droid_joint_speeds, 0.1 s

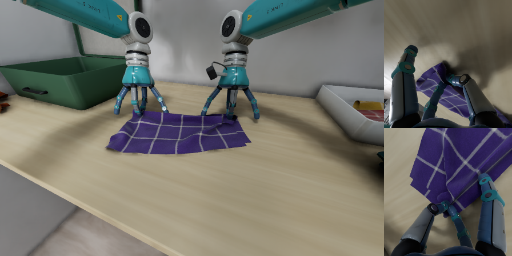R joints 88 12 -95 34 -63 88 -142, 525 -78 822, -33 1 -95, 94 -4 -33, 0, tips 0 -4 125, 75 0 122, 0 7 123, -76 0 122. L joints 86 30 -96 52 -65 85 36, 525 185 821, -32 0 -95, 95 3 -32, 0, tips 0 3 122, 75 0 122, 0 -8 121, -76 0 122. Torso joints 404. Base. Head 4 34. Camera 166 6 1014, 83 6 -56, 7 -100 0

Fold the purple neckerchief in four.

[0.00, -0.02, 0.00, -0.08, 0.00, 0.03, -0.05, 1.00, 0.000, 0.000, 0.000, 0.000, 0.000, 0.000, 0.000, 0.000, 0.000, 0.000, 0.000, 0.000, 0.00, -0.03, 0.00, -0.06, 0.00, 0.02, -0.03, 1.00, 0.000, 0.000, 0.000, 0.000, 0.000, 0.000, 0.000, 0.000, 0.000, 0.000, 0.000, 0.000, 0.000, 0.000, 0.000, 0.00, 0.00, 0.00]
